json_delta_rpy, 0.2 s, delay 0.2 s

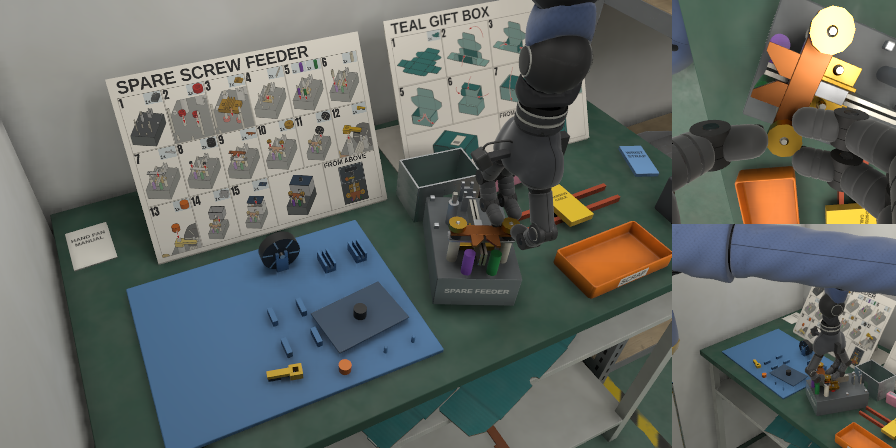R 543 -419 135, -1 0 -100, 89 -46 -1, 16, tips 0 -23 158, 15 15 161, -15 17 161. Base. Camera 268 198 734, 52 -51 -69, -69 -72 0

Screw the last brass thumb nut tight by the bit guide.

{"arm": {"rotation": {"roll": 0.0, "pitch": 0.0, "yaw": 3.3}, "grip": 0.15, "thumb": {"thumb_x": 0.0, "thumb_y": 2.0, "thumb_z": 0.6}}}
